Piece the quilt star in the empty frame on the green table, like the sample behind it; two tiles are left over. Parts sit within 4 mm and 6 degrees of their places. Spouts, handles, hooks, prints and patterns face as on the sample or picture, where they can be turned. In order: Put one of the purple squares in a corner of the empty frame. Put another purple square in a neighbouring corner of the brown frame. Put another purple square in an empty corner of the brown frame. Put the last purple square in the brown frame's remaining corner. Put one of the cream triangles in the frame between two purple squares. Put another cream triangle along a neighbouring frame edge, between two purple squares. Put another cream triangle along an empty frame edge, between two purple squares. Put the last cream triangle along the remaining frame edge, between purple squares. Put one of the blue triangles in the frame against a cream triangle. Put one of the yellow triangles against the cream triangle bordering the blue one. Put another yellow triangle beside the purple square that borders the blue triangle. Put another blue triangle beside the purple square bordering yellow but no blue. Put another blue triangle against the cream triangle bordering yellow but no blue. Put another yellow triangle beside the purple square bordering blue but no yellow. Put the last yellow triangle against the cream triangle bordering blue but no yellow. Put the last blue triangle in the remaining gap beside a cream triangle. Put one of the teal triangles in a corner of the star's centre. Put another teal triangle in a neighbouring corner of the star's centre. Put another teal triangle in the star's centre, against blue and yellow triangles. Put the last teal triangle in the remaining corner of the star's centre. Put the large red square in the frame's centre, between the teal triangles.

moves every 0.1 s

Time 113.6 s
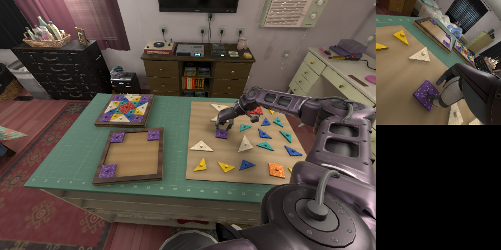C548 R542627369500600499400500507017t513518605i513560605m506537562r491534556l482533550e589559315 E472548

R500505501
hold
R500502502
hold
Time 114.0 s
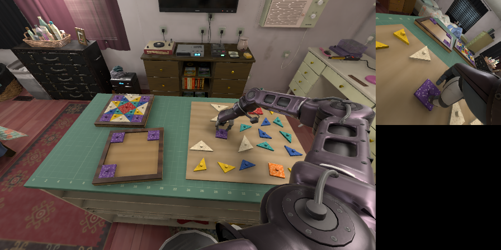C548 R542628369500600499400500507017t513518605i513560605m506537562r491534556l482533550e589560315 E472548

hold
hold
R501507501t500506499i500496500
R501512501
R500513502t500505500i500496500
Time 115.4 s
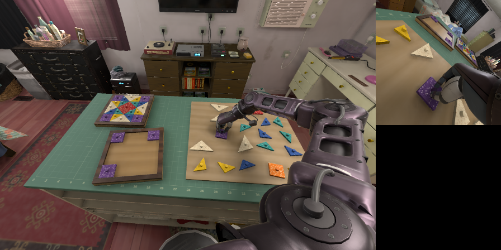C548 R542632369500600499400500507002t513528604i513550605m506537561r491534555l482533549e588561316 E472548

R501492502r500500498
R499486500m500500497r500500498l500500498
R492478496500499500500
R482473491500497500500
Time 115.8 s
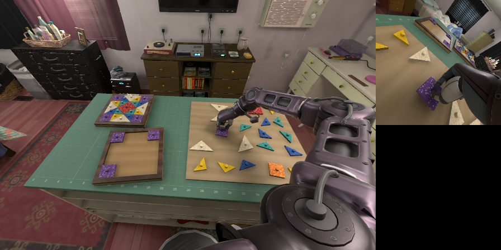C548 R541626368500600500400500507002t513529604i513550605m506537558r491534552l482533547e590559314 E472548

R469477484500496501500t500505499r500501499e505489497
R460485479500495501500e501492500
R454493475500495500500e497495504
R453497474500495500500e493500507
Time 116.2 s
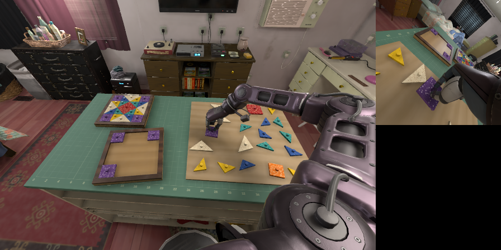C548 R525618359500600500400500500002t513529605i514550605m506537558r491535552l482533547e589556315 E472548

R453499474499495500500
R454501474499495501500
R454501475500495501500
R453501475500495500500
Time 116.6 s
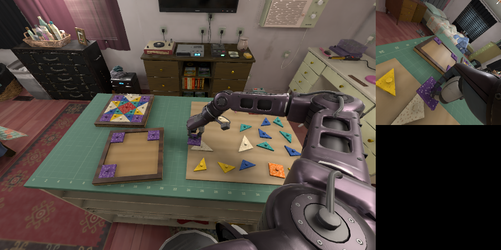C548 R508618349500600500400500494002t513529605i514550605m506537558r491535551l482533547e584558320 E472548

R453501475500495500500e474501519
R453501474499494501500
R454502474499494501500
R454503475500495500500
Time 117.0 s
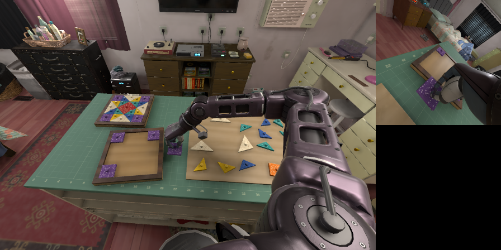C548 R486618336500600500401500485002t513529605i514550605m506537558r491535551l482533547e571559329 E472548

R454505475500495500500
R455507476500495500500
R464510481500496501500
R474512486e473507506
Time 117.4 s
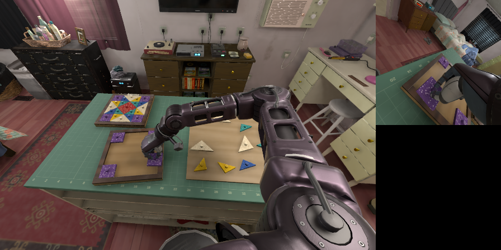C548 R468621326500600500402500478002t513529605i514550605m506537558r491535551l482533547e555563334 E472548

R485511491
R493509497500499500500
R498507500
R500504502
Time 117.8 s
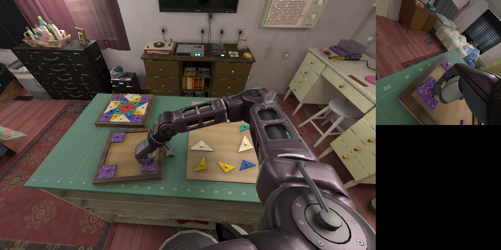C548 R463624323500600500403500477002t513529605i514550605m506537558r491535551l482533547e550565335 E472548

R501502502
hold
hold
hold
R500504502500498500500
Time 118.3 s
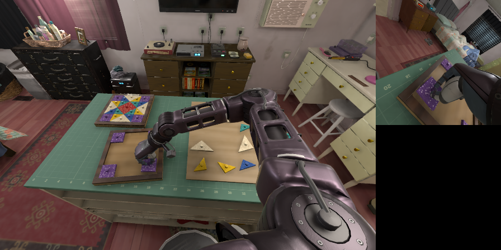C548 R464625323500600500403500477002t513529605i514550605m506537558r491535551l482533547e550565335 E472548

R500507502500497500500
R500508502500496500500
R500508503500496501500
R500509502
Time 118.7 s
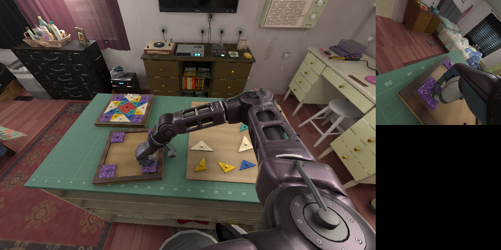C548 R463627323500600500404500472002t513529605i514550605m506537558r491535551l482533547e549566335 E472548

R501509501500499500500
R502507500
R503505499
R503504500
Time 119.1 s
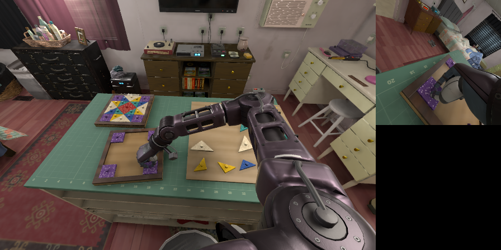C548 R464630323500600501404500471002t513529605i514550605m506537558r491535551l482533547e549568335 E472548

R502505501
hold
R500503501
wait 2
Rt500503499i500497499
R501501502t501500500i500501500
Rt500498500i500502500
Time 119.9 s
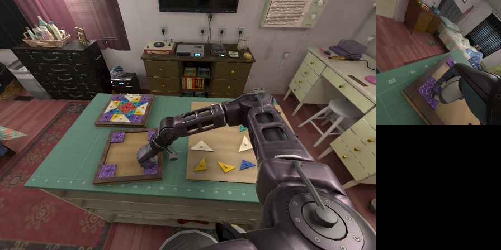C548 R464630323500600501404500471003t513528605i513551606m506537558r491535551l482533547e549568335 E472548

Rt500496500i500504500
R500501501t500490500i500509500m500500501r500500501l500500501
R500498502t500492500m500500502r500500502
R501491503500501500500i499505500r500499503l500499502
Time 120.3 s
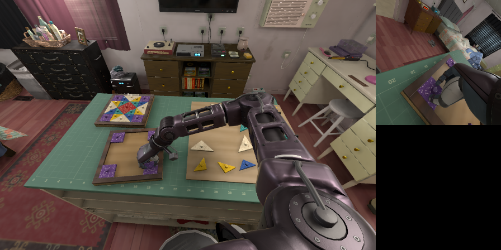C548 R464630323500600500404500471015t513520605i513559606m506537559r491535553l482533547e550568335 E472548

R504484508500503500500m500500503
R511482520500509500500l501500501
R517483532499515500500r500500501l501500501
R522488540499518500500m499500501
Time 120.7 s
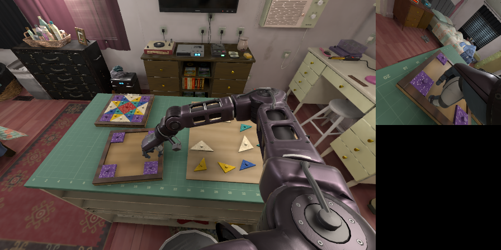C548 R468623330500600500401500483016t513519605i512560605m506537561r492534555l482532549e555564334 E472548

R523492543500519500500l500500501e522489495
R523495544500520500500m500500501e519489495
R524498544500520500500
R525500544500520500500
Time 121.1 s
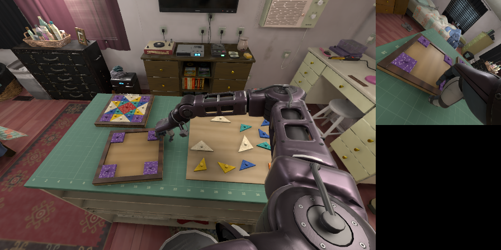C548 R478620347500600500401500511017t513519605i512560605m505537562r492534555l482532550e563560332 E472548

R525501543500520500500
R526500544500521500500
R526501543500520500500
R526501542500520500500
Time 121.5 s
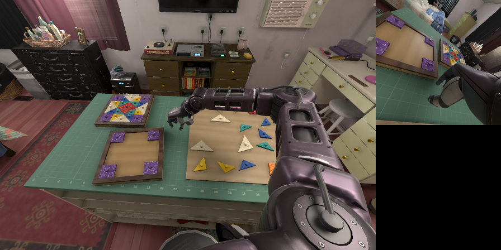C548 R489620367499600499410500543017t513519605i512560605m506537562r492534555l482532550e568560330 E472548

R527501542500520499500
R528502541501520499500
R529502541501520500500
R530502541500520500500e501496500
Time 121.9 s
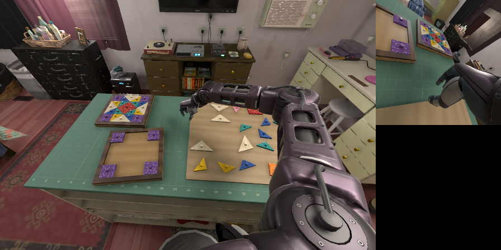C548 R501620383500600500426500567017t513519605i512560605m506537562r492534555l482532550e569560329 E472548

R531501539500520500500
R532501538500520500500
R534501537500520500500
R536502535500520500500
